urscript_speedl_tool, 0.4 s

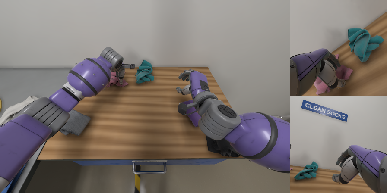R 145 325 344, -27 70 66, 31 -59 75, 32, tips 15 23 124, 21 70 125, 4 70 125, -12 71 121. L -135 448 508, -7 100 -1, 6 0 -100, 42, tips 15 -19 124, 21 -75 126, 4 -75 126, -13 -76 122. Base. Head 0 50. Camera 1302, 0 77 64, 100 0 0

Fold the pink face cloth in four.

speedl(in_tool([0.000, 0.000, 0.000, 0.00, 0.00, 0.00]), a=5) # right
rq_move(170) # right
set_thumb([0.000, 0.000, 0.000]) # right
set_index([0.000, 0.000, 0.000]) # right
set_middle([0.000, 0.000, 0.000]) # right
set_ring([0.000, 0.000, 0.000]) # right
speedl(in_tool([0.005, -0.002, 0.093, 0.00, 0.00, 0.00]), a=5) # left
rq_move(144) # left
set_thumb([0.000, 0.000, 0.000]) # left
set_index([0.000, 0.000, 0.000]) # left
set_middle([0.000, 0.000, 0.000]) # left
set_ring([0.000, 0.000, 0.000]) # left
set_base([0.000, 0.000, 0.000])
set_head([0.00, 0.00])
